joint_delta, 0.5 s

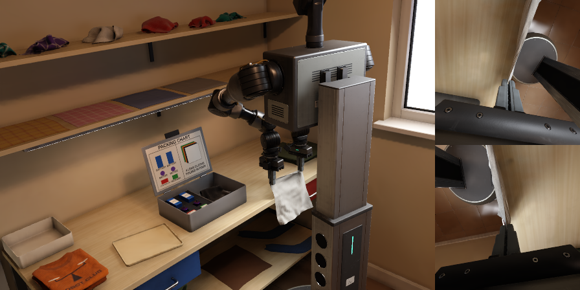R joints 66 24 -122 107 -56 -31 67, 333 -188 856, -3 -1 -100, 97 22 -3, 2. L joints 67 -5 -126 99 -59 -25 117, 296 19 861, -3 0 -100, -97 -23 3, 2. Torso joints 932. Base. Camera -1103 1082 1746, 81 -46 -36, -51 -86 -7

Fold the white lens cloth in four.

R516445526299531620377501 L510552517350551576310503 B500500500
